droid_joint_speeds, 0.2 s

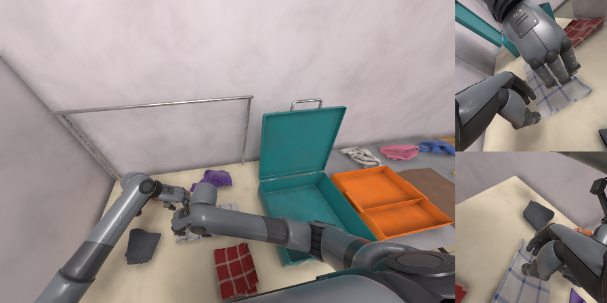R joints 23 21 -63 115 36 -74 -10, 350 97 59, -2 -12 -99, 7 99 -12, 28, tips 17 24 123, 26 69 124, 6 69 125, -15 69 121. L joints 7 33 -22 113 63 -81 -53, 451 140 56, 0 2 -100, -4 100 2, 27, tips 17 -25 124, 25 -69 125, 6 -69 125, -15 -69 121. Torso joints 725. Base. Head -10 45. Camera 131 -14 682, 70 -12 -71, -17 -98 0

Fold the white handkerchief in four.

[0.00, -0.17, -0.09, -0.23, 0.00, 0.29, -0.13, 0.71, 0.000, 0.000, 0.000, 0.000, 0.000, 0.000, 0.000, 0.000, 0.000, 0.000, 0.000, 0.000, -0.09, -0.02, 0.09, -0.10, 0.20, 0.10, -0.25, 0.72, 0.000, 0.000, 0.000, 0.000, 0.000, 0.000, 0.000, 0.000, 0.000, 0.000, 0.000, 0.000, 0.000, 0.000, 0.000, 0.00, 0.00, 0.00]
